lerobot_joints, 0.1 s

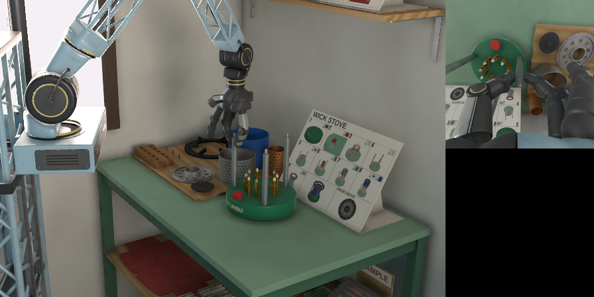R joints -4 33 27 116 -25 36 -70, 580 258 1020, 0 0 -100, -47 88 0, 13, tips 0 -19 176, 30 100 174, 0 17 178, -30 100 174. Torso joints 610. Base. Camera 386 -1726 1717, 7 94 -34, 100 -8 1
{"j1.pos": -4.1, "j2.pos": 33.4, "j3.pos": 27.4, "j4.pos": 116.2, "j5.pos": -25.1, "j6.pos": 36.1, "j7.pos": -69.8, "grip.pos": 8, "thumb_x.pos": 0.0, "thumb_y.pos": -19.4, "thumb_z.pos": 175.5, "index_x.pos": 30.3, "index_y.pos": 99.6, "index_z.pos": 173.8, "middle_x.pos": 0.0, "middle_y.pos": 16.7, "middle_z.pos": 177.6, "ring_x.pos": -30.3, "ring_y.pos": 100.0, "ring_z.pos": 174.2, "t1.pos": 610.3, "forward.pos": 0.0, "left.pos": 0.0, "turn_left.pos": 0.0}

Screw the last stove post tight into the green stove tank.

{"j1.pos": -9.2, "j2.pos": 32.1, "j3.pos": 21.0, "j4.pos": 116.2, "j5.pos": -19.0, "j6.pos": 34.8, "j7.pos": -49.5, "grip.pos": 0, "thumb_x.pos": 0.0, "thumb_y.pos": -10.9, "thumb_z.pos": 172.5, "index_x.pos": 30.3, "index_y.pos": 95.5, "index_z.pos": 175.9, "middle_x.pos": 0.0, "middle_y.pos": 3.4, "middle_z.pos": 172.6, "ring_x.pos": -30.3, "ring_y.pos": 97.3, "ring_z.pos": 175.7, "t1.pos": 610.3, "forward.pos": 0.0, "left.pos": 0.1, "turn_left.pos": 0.0}
